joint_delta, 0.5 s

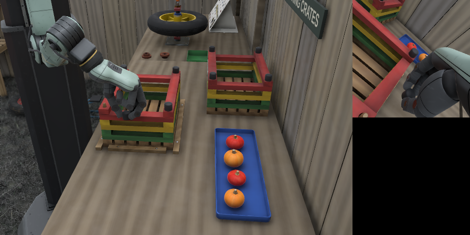R joints -5 -3 122 33 -97 -52, 444 153 1000, 1 1 -100, 37 93 1, 14, tips 19 40 148, 31 73 150, 7 74 149, -13 51 67. Torso joints 792. Base. Camera 1262 -60 1483, -78 35 -52, 41 91 0

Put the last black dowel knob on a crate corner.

R572461601559372435486t501516495i498490497m500491497r500499500 B500500500
